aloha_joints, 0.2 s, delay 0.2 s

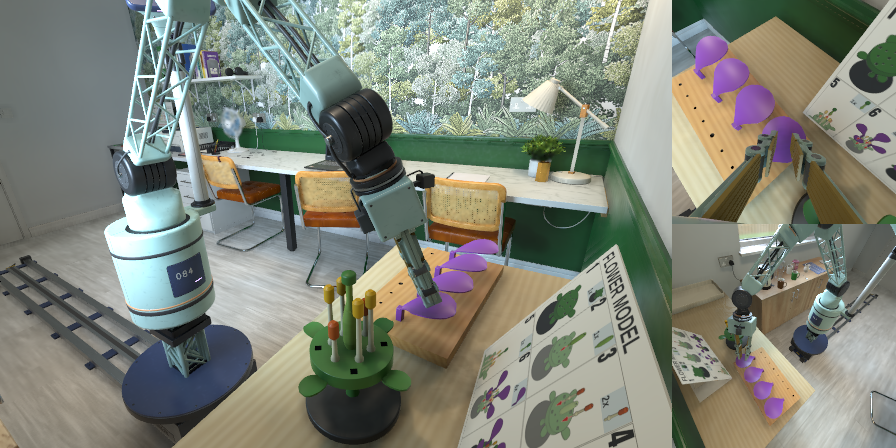R joints 6 41 93 32 34 -69, 950 10 127, 28 27 -92, 63 -78 -3, 27. Torso joints 31. Camera 1133 -546 493, -53 76 -37, 83 56 -4
[0.098, 0.720, 1.631, 0.555, 0.591, -1.208, 0.15, 0.031]

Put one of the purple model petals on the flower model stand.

[0.104, 0.724, 1.639, 0.600, 0.586, -1.271, 0.15, 0.031]
